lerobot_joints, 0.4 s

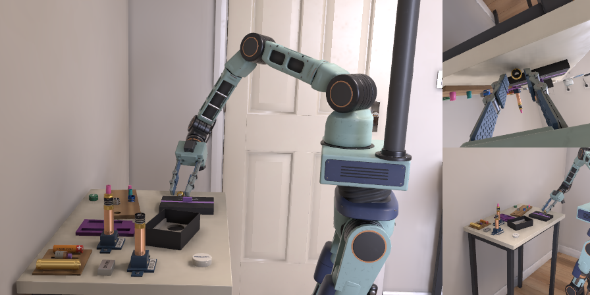R joints 34 67 9 81 42 69 33, 525 -29 27, 1 82 -57, -100 0 0, 36. Torso joints 441. Base. Camera 104 1507 498, 18 -96 -21, -98 -20 3
{"j1.pos": 33.8, "j2.pos": 67.3, "j3.pos": 9.1, "j4.pos": 81.4, "j5.pos": 41.7, "j6.pos": 69.3, "j7.pos": 33.2, "grip.pos": 26, "t1.pos": 440.9, "forward.pos": 0.0, "left.pos": 0.0, "turn_left.pos": 0.0}

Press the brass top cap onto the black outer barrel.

{"j1.pos": 25.1, "j2.pos": 55.9, "j3.pos": 4.6, "j4.pos": 92.0, "j5.pos": 39.1, "j6.pos": 55.2, "j7.pos": 38.6, "grip.pos": 26, "t1.pos": 440.8, "forward.pos": -0.3, "left.pos": 0.2, "turn_left.pos": 0.0}
